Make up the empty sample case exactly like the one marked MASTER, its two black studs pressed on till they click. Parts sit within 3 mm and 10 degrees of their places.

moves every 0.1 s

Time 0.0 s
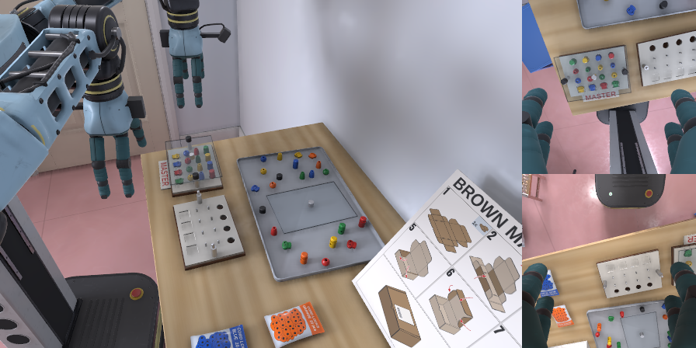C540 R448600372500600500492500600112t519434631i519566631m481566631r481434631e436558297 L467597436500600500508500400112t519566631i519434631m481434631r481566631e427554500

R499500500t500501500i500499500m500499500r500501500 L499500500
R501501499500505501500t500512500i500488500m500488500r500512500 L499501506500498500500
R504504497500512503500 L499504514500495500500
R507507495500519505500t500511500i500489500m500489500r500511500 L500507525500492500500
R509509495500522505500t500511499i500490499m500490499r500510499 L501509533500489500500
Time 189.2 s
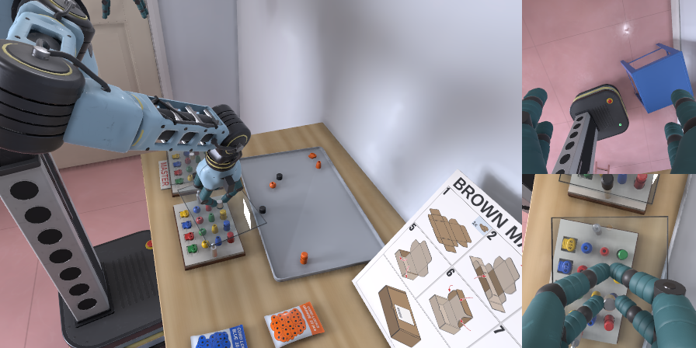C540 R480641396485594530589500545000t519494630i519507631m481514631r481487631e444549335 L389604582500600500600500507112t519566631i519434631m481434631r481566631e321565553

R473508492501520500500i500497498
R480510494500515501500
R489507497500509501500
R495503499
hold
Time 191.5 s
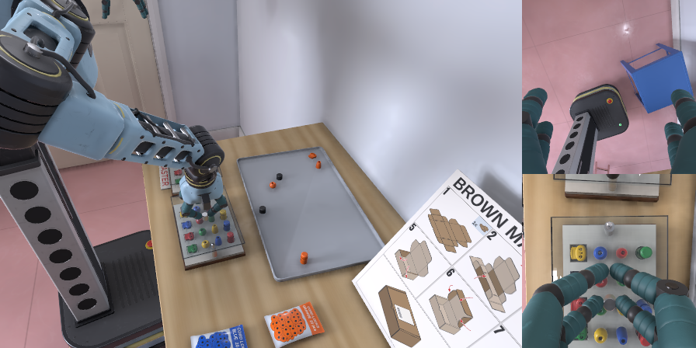C540 R474649394490594532595500530003t519491631i519510630m481515631r481486631e441546334 L389604582500600500600500507112t519566631i519434631m481434631r481566631e321565553

Rm500503500r500496500
R499500500
Rt500499500r500499500
hold
R500496500
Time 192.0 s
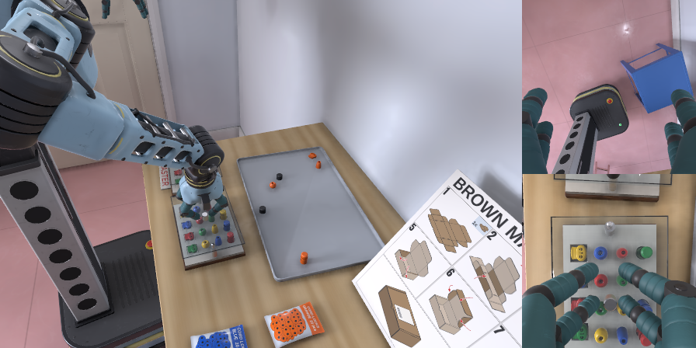C540 R473649394490594532595500530018t519483631i519517631m481517631r481483631e441546334 L389604582500600500600500507112t519566631i519434631m481434631r481566631e321565553

R500490500
R504486501501497500500
R510486504501490501500
R516490507502484501500
R520494509503480502500
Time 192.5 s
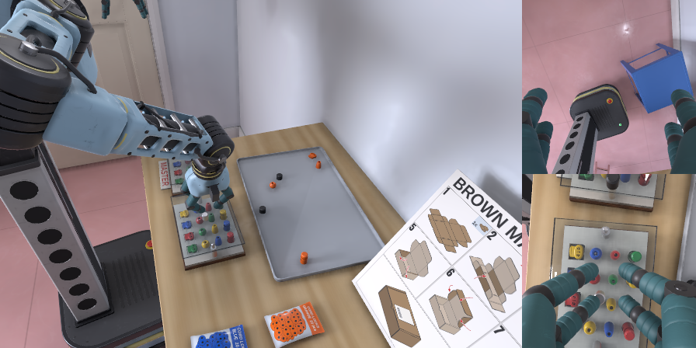C540 R477644396486594532591500541018t519483631i519517631m481517631r481483631e441547334 L389604582500600500600500507112t519566631i519434631m481434631r481566631e321565553

R522497509503478502500
R522498509503478502500
R522498509503477502500
R522499509503477502500
R523499509503477502500
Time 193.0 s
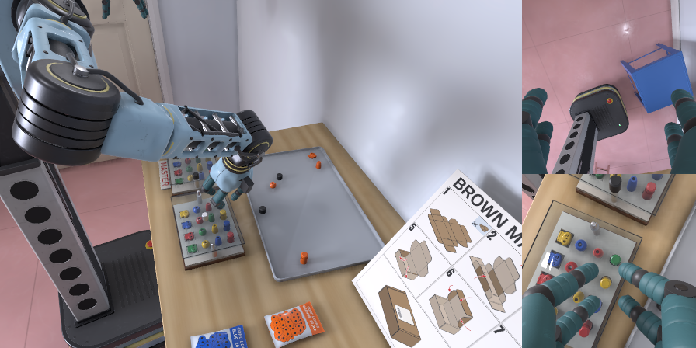C540 R486644399472591529573500569018t519483631i519517631m481517631r481483631e452555338 L389604582500600500600500507112t519566631i519434631m481434631r481566631e321565553

R523499509503477502500
R523500509502477502500
R523501509502477502500
R523502509502477502500
R523503509501477502500
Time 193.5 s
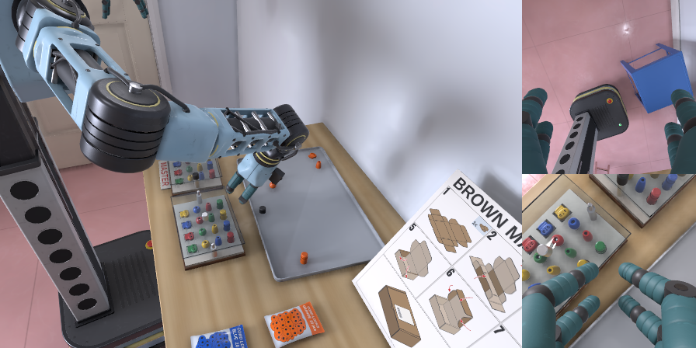C540 R496644403460589521546499589018t519483631i519517631m481517631r481483631e463564345 L389604582500600500600500507112t519566631i519434631m481434631r481566631e321565553

R522505509501477503500
R521508508501477503500
R517512507501478503500e524515530
R512517504500479502500
R506517502500484501500
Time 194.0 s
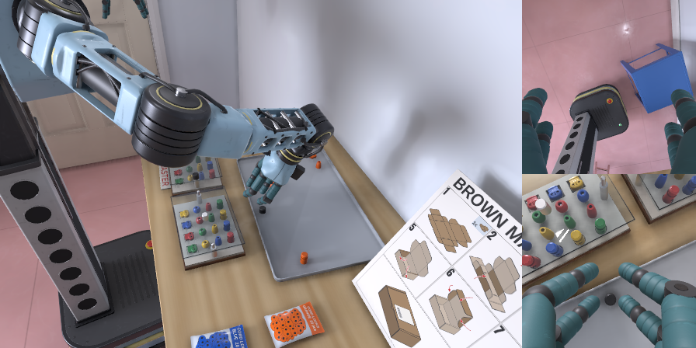C540 R504649406451587508515499599018t519483631i519517631m481517631r481483631e474571357 L389604582500600500600500507112t519566631i519434631m481434631r481566631e321565553

hold
R500505499500496500500
hold
hold
hold
R499509500499500499500t500498500i500503500m500502500r500498500
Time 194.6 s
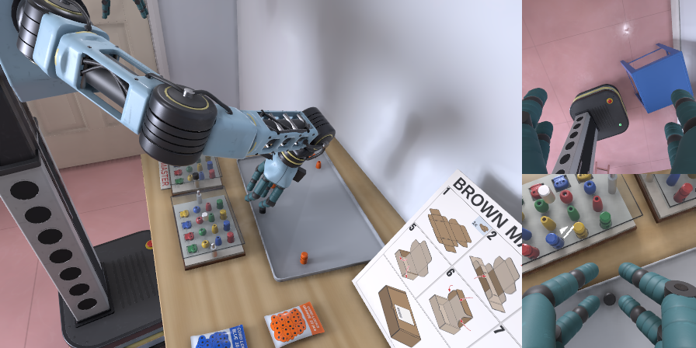C540 R504651406450586505510499600018t519483631i519517631m481517631r481483631e476573360 L389604582500600500600500507112t519566631i519434631m481434631r481566631e321565553

R499517500
R499521500
R499519500
R499513499
hold
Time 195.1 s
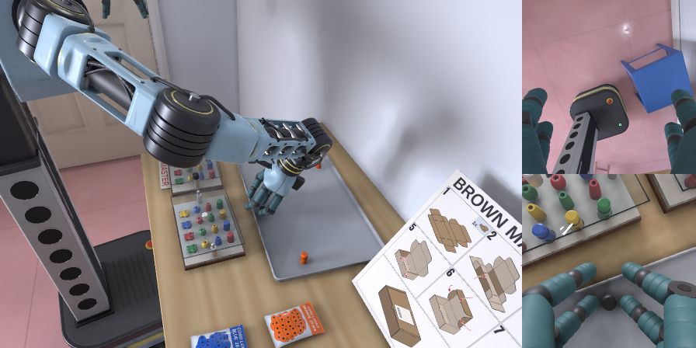C540 R504657406450587505510500600023t519481631i519520631m481519631r481481631e476576362 L389604582500600500600500507112t519566631i519434631m481434631r481566631e321565553

hold
R500500500
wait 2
Rt500506500i500494500m500494500r500506500
hold
Rt500506500i500494500m500494500r500506500
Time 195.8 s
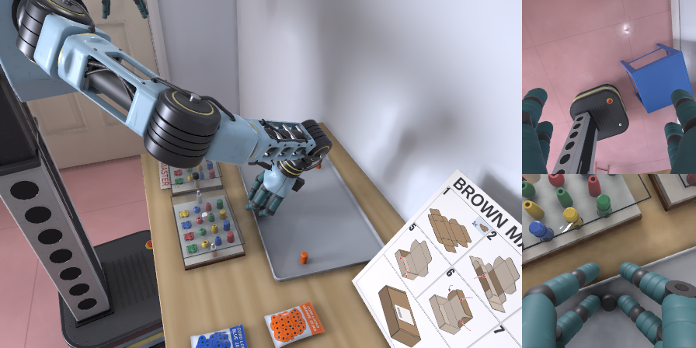C540 R504658406451587505510500600018t519484632i519517631m481517631r481483632e476576362 L389604582500600500600500507112t519566631i519434631m481434631r481566631e321565553

Rt500506500i500494500m500494500r500506500
Rt500506500i500494500m500499500r500501500
Rt500506500i500494500r500501499
Rt500506500i500494500
Rt500501499i500498499m500496498r500504498
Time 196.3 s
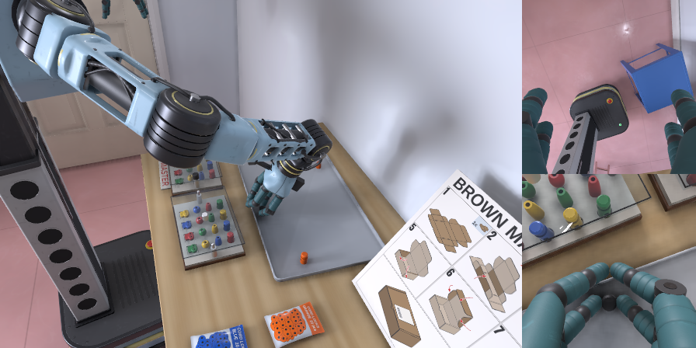C540 R504658406451587505510500600000t519494632i519508632m481515632r481485632e476576362 L389604582500600500600500507112t519566631i519434631m481434631r481566631e321565553

R499496499t500503498i500495497m500491497r500509497
R499489499t500505496i500491495m500487495r500513495
R497477500500502500500t500506497
R494463501500507500500t500502499i500497499m500493498r500507498
R481458502500512500500r500507498
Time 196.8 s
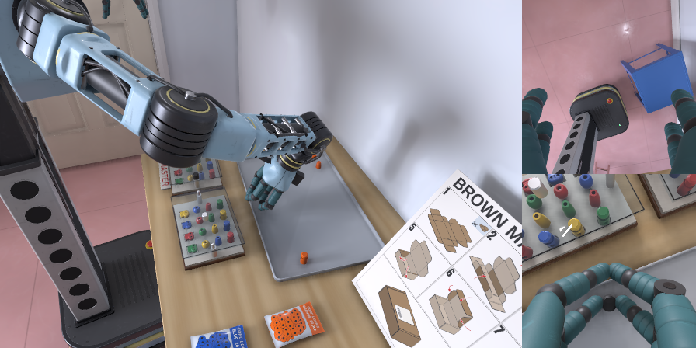C540 R504654406451587505511500599000t519495630i519507630m481514631r481486631e475573359 L389604582500600500600500507112t519566631i519434631m481434631r481566631e321565553

R463462505500516501500
R445473507500519501500
R435484509501520501500
R432493509501520501500
R435498509501519502500t500501499
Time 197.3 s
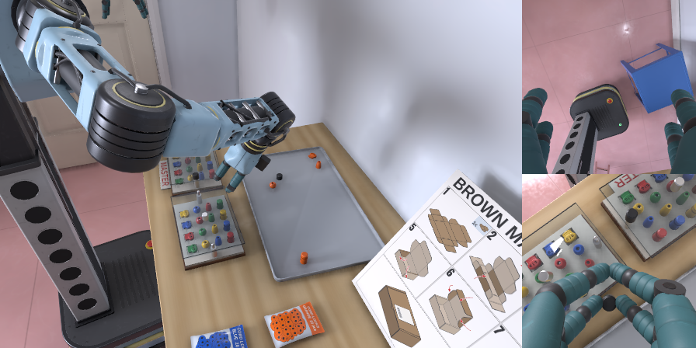C540 R483642409455588518537500593000t519494630i519507631m481514632r481486632e463563345 L389604582500600500600500507112t519566631i519434631m481434631r481566631e321565553

R444504508501517502500
R456509506501514502500
R470511504501510502500
R484507502501505501500t500503500
hold
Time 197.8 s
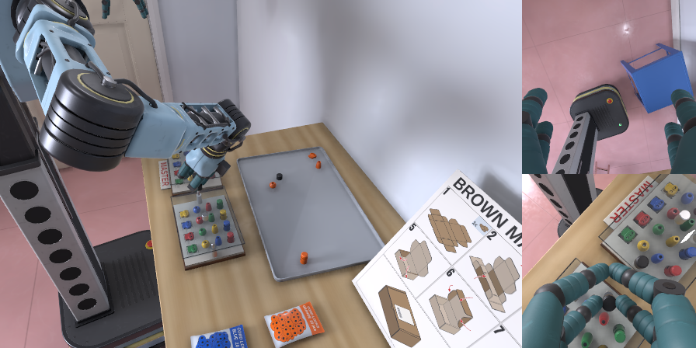C540 R466644412458587526553500585000t519494630i519507631m481514632r481486632e456559340 L389604582500600500600500507112t519566631i519434631m481434631r481566631e321565553

hold
Rt500502499
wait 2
R500503499
R500505499
R500507499
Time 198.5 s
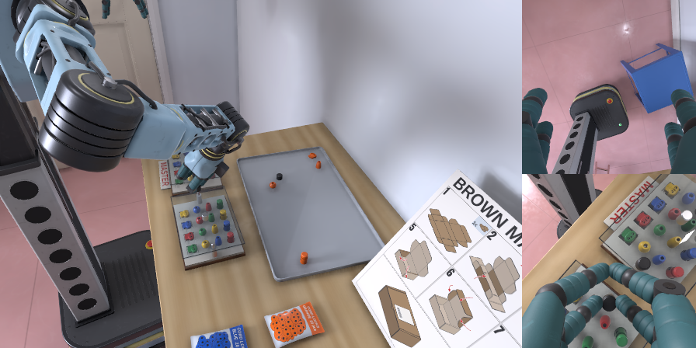C540 R466645412458587527554500584000t519494631i519507631m481514632r481486632e456559340 L389604582500600500600500507112t519566631i519434631m481434631r481566631e321565553

R500508499
R499508499
R499508499
hold
hold
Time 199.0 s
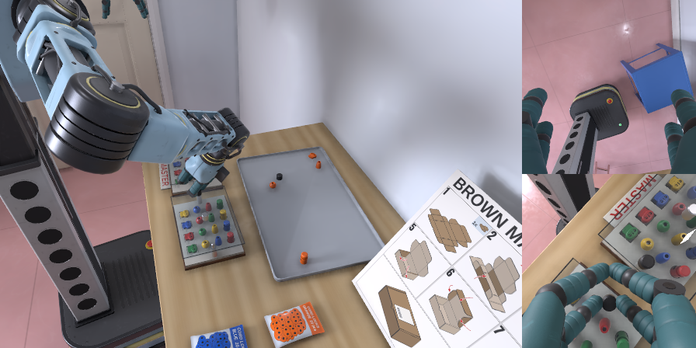C540 R466648412458587527554500584000t519494631i519507631m481514632r481486632e457560341 L389604582500600500600500507112t519566631i519434631m481434631r481566631e321565553

hold
Ri500497498
Rt500498500i500501499m500495498r500505498
Rt500492500i500507500m500500499r500499499
Rt500489500i500510500m500504499r500496499
Ri500509501r500496500
Rm500503500
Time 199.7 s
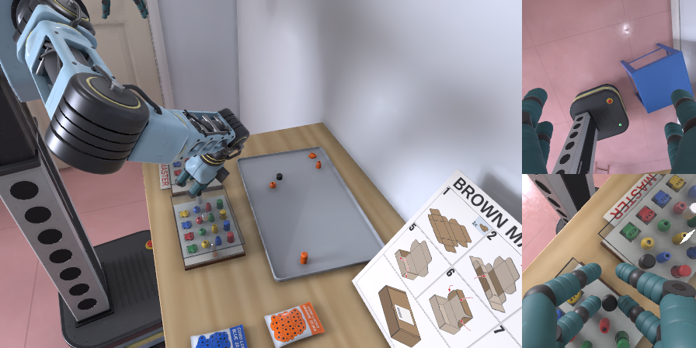C540 R466649412458587527554500584012t519486631i519514630m481516631r481484631e457560341 L389604582500600500600500507112t519566631i519434631m481434631r481566631e321565553

Rt500498500
Rr500499500
hold
R499494500
R501487501500501500500
R511480506500504500500
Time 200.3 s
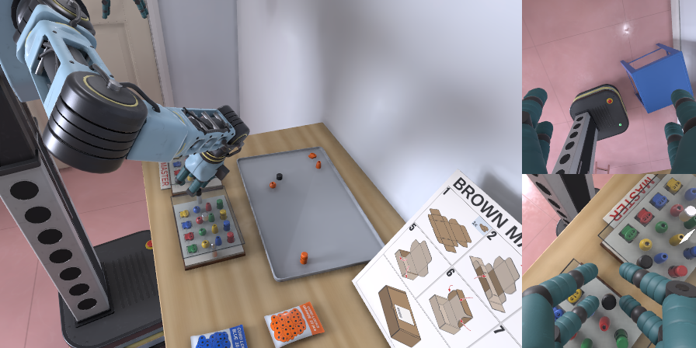C540 R466647412458587527554500584019t519482631i519517631m481518631r481482631e457560341 L389604582500600500600500507112t519566631i519434631m481434631r481566631e321565553

R523478512500508500500
R537483519500512500500
R547489525500515500500
R553495528500516500500
R556498529501517500500e526516522
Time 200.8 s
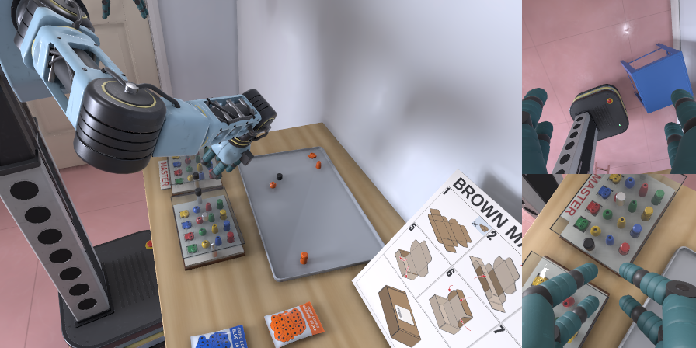C540 R484641421463587534569501573019t519482631i519517631m481518631r481482631e462563344 L389604582500600500600500507112t519566631i519434631m481434631r481566631e321565553

R557499530501517499500
R557500530500517499500
R556502530500517499500
R554505529500517499500
R549511525500516499500
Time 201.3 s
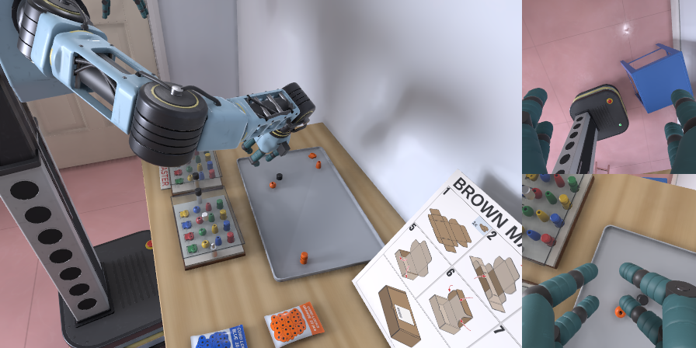C540 R508642434472586542584501554019t519482631i519518631m481518631r481482631e473570356 L389604582500600500600500507112t519566631i519434631m481434631r481566631e321565553

R541517521500515498500
R528523514500512498500
R515525508500510498500
R506519502
hold
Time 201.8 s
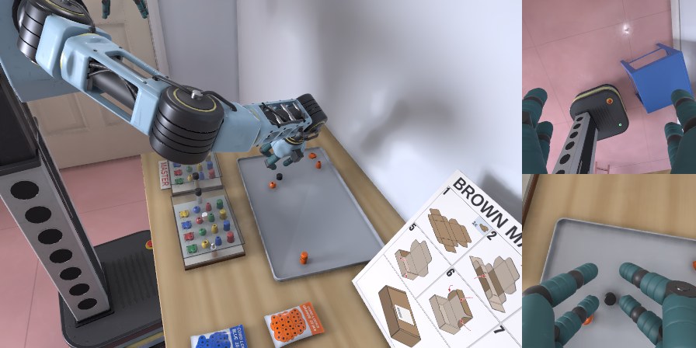C540 R517650439479587545591501542019t519482631i519518631m481518631r481482631e477576364 L389604582500600500600500507112t519566631i519434631m481434631r481566631e321565553

R500504499
hold
hold
hold
R499509499t500498500i500502500m500501500r500499500
R499517499
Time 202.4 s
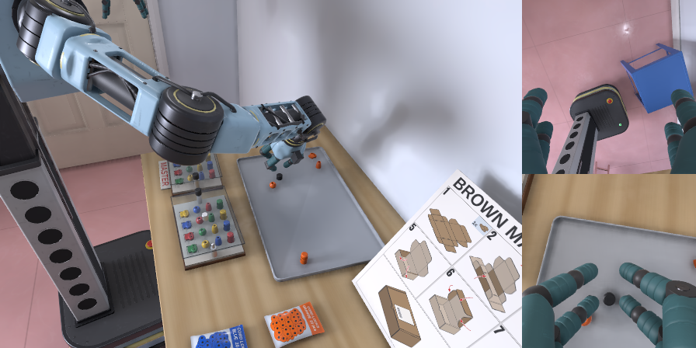C540 R517651439480587545591500541020t519482631i519518631m481518631r481482631e477576364 L389604582500600500600500507112t519566631i519434631m481434631r481566631e321565553

R499521500
R500519500501500500500r500499500
R499512500
R499506499
hold
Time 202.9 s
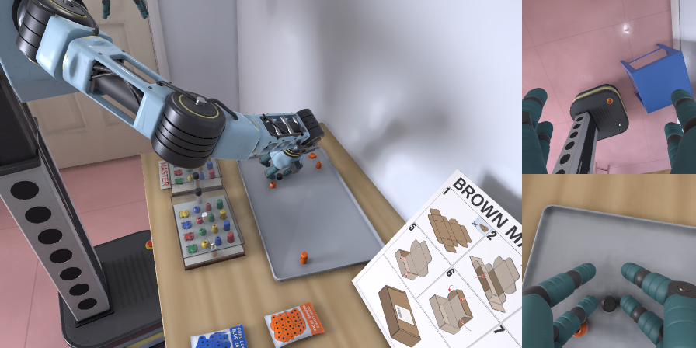C540 R517658439479586546591500542023t519480631i519519631m481519631r481481631e477579366 L389604582500600500600500507112t519566631i519434631m481434631r481566631e321565553

hold
hold
Rt500504500i500495500m500494500r500505500
hold
Rt500504501i500495500m500494500r500505500
Rt500504501i500495500m500494500r500505500
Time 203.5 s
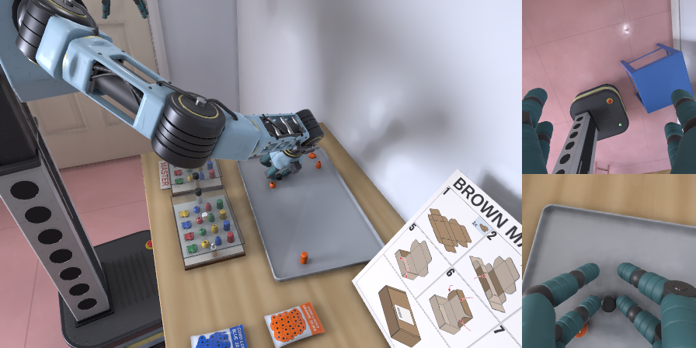C540 R517658439479586546591500541015t519484631i519515631m481515632r481484631e477579366 L389604582500600500600500507112t519566631i519434631m481434631r481566631e321565553

Rt500505500i500495500m500499500r500501500
Rt500506499i500495500
Rt500506500i500495500
Rt500505500i500495500
Rt500505500i500495500m500499499
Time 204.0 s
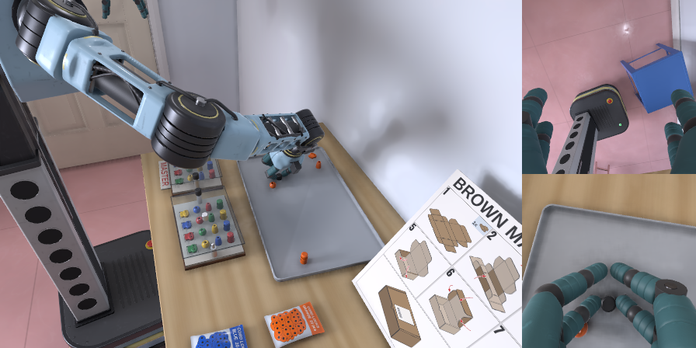C540 R517658439479586546591500541000t519492631i519508631m481514632r481484632e477579366 L389604582500600500600500507112t519566631i519434631m481434631r481566631e321565553

Rt500501499i500498499m500495498r500505498
R500496499t500504497i500494496m500490496r500510496
R500489499t500502498i500496497m500492497r500508497e502492498
R499477497i500497498m500493498r500506498
R496463493t500501500m500494498
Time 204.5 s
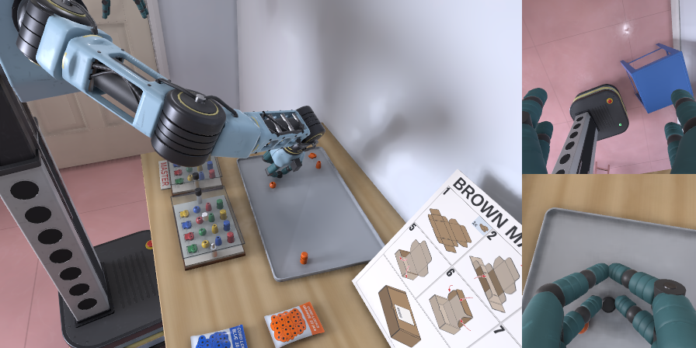C540 R517656439479586546591500541000t519493630i519506630m481513631r481485631e478577365 L389604582500600500600500507112t519566631i519434631m481434631r481566631e321565553

R489458482500499500500i500497499
R480462466
R472473451500498501500
R466484442
R464492438500498501500
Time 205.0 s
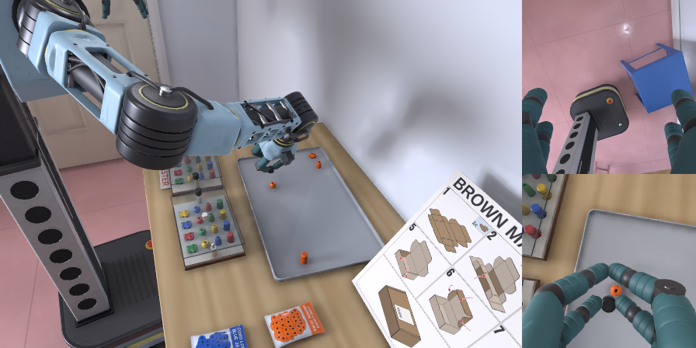C540 R509642425479587546591499542000t519493631i519507630m481513631r481485631e469567350 L389604582500600500600500507112t519566631i519434631m481434631r481566631e321565553

R463497437500498501500
R464499437500498501500
R463500437500498501500
R463500437500498501500
R463500437e460472483
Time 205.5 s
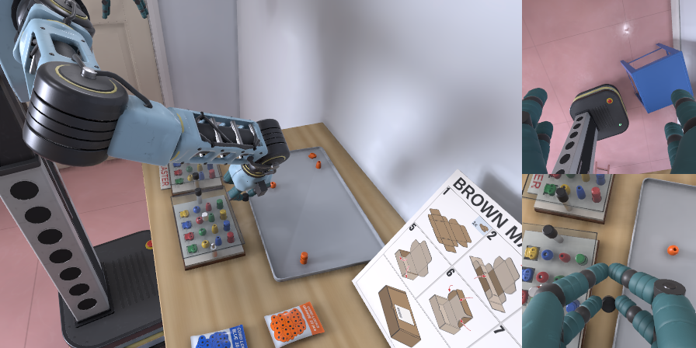C540 R494641399478586545590499544000t519493631i519507630m481513631r481485631e452554338 L389604582500600500600500507112t519566631i519434631m481434631r481566631e321565553

R465501439500498501500
R467502443
R472506451
R478511462499499501500
R485511475
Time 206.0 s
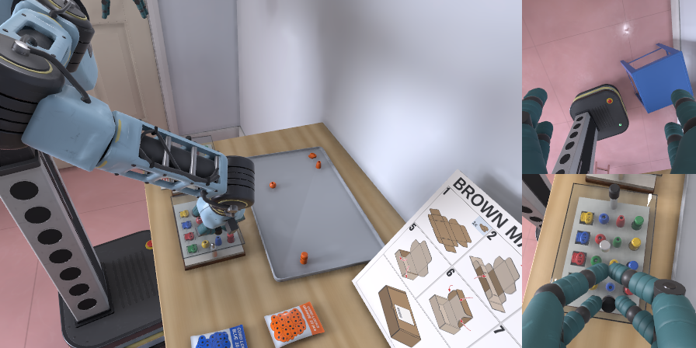C540 R482643377477586545589500546000t519493631i519507630m481513631r481485631e439546334 L389604582500600500600500507112t519566631i519434631m481434631r481566631e321565553

R492508486
hold
hold
R499500500
hold
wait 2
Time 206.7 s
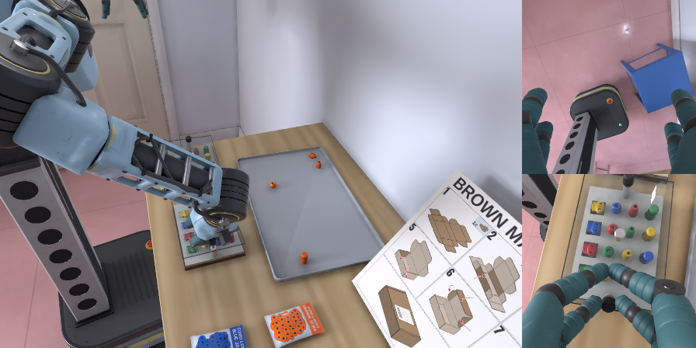C540 R480645374477587544589500546000t519493631i519507630m481513631r481485631e439546334 L389604582500600500600500507112t519566631i519434631m481434631r481566631e321565553

R500501500
R500503501501500499500
R499506501
R499507501
R499508500
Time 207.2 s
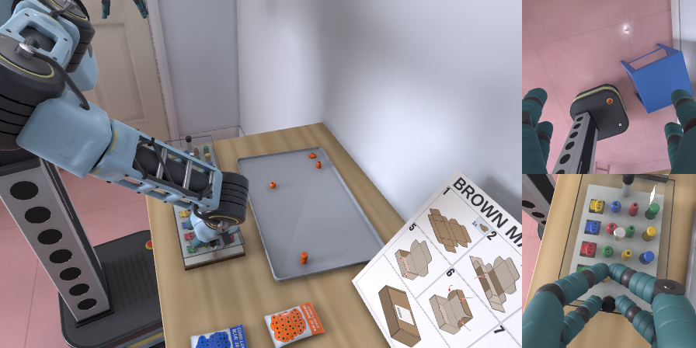C540 R480647374477586545589499546000t519493631i519507630m481513631r481485631e439546334 L389604582500600500600500507112t519566631i519434631m481434631r481566631e321565553

R500508500
hold
hold
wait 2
Rt500500499i500498499m500495498r500505498
Rt500496500i500504500m500499499r500502499
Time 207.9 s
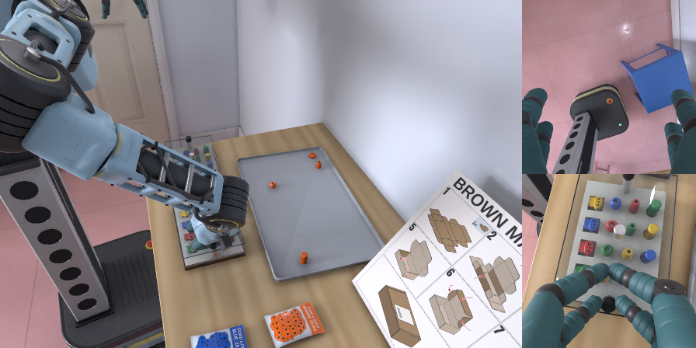C540 R480648374477586545589499546000t519493631i519507630m481513631r481485631e440547334 L389604582500600500600500507112t519566631i519434631m481434631r481566631e321565553

Rt500491501i500509501m500503500r500498500
Rt500490501i500511501m500504500r500497500
Rm500504500r500497500
hold
Rm500501500
